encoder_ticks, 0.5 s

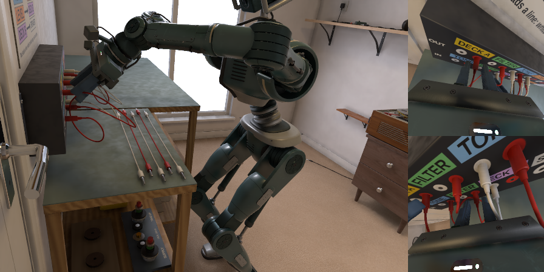R joints 103 12 -105 82 -120 55 -87, 629 40 167, 71 22 -67, 0 -95 -31, 26. L joints 113 39 -108 93 -105 48 -108, 637 141 230, 71 -23 -67, 0 -95 32, 26. Torso joints 316. Base. Camera 647 913 448, -40 -82 -41, -91 39 11
3217,2180,857,2982,679,2669,1064,26,3337,2490,815,3108,852,2594,821,26,316,0,0,2048

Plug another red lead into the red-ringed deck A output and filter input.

3341,2279,895,3239,738,2818,1175,23,3414,2573,828,3274,848,2700,902,23,315,0,0,2048
